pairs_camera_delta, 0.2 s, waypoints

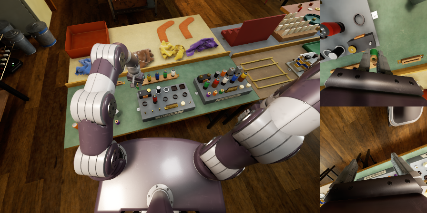R 454 64 671, 1 46 89, -100 0 1, 94. L -145 -132 883, 0 46 89, -97 -21 10, 22. Base. Head 0 62. Camera 862, 0 -47 -88

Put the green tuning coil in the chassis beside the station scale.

R: position x=+0 y=+0 z=+0 rotation rx=+0.1 ry=+0.0 rz=+0.0 | L: position x=+38 y=+22 z=-31 rotation rx=-0.5 ry=+3.9 rz=+7.5 grip=-22 | base forward=+0 left=+0 turn_left=+0.0 | head pan=-0.1 tilt=+0.0
